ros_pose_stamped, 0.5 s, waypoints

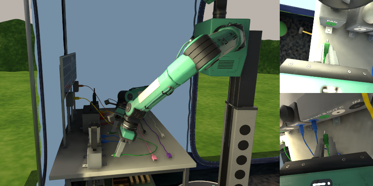R 646 151 54, 30 48 -83, 17 -88 -45, 13. L 598 416 53, 37 6 -93, 17 -99 0, 13. Base. Camera 527 1333 509, -2 -98 -20, -100 2 2
right_pose: {position: {x: 0.6459, y: 0.1512, z: 0.0541}, orientation: {x: -0.955, y: -0.044, z: -0.170, w: 0.241}}
right_gripper: {position: 0.0128}
left_pose: {position: {x: 0.5981, y: 0.4161, z: 0.0533}, orientation: {x: -0.978, y: -0.082, z: -0.190, w: 0.015}}
left_gripper: {position: 0.0128}
base: {forward: 0.0000, left: 0.0000, turn_left: 0.000}

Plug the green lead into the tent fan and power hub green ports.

right_pose: {position: {x: 0.6487, y: 0.1521, z: 0.0498}, orientation: {x: -0.954, y: -0.042, z: -0.171, w: 0.241}}
right_gripper: {position: 0.0000}
left_pose: {position: {x: 0.6001, y: 0.4163, z: 0.0506}, orientation: {x: -0.978, y: -0.082, z: -0.190, w: 0.015}}
left_gripper: {position: 0.0000}
base: {forward: 0.0001, left: 0.0000, turn_left: 0.000}
